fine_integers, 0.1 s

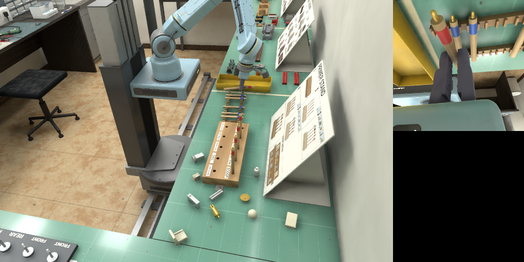R 455 -141 61, -15 -1 -99, 11 -99 0, 8. Base. Camera 588 -1319 743, -23 76 -61, 97 24 -7
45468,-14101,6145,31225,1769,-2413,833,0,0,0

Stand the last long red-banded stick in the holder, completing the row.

47461,-18087,9356,31250,3703,1173,0,1,-3,0
